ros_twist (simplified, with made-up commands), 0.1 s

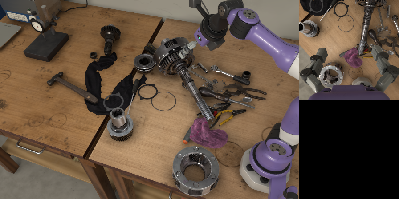R 297 -144 334, 39 -25 -88, -59 -81 -3, 82. Camera 183 467 860, 26 -58 -77, -94 -35 -5

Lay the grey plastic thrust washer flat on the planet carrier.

twist: {linear: {x: 0.155, y: 0.035, z: -0.117}, angular: {x: -0.22, y: 0.13, z: 0.42}}
gripper: {position: 0.082}
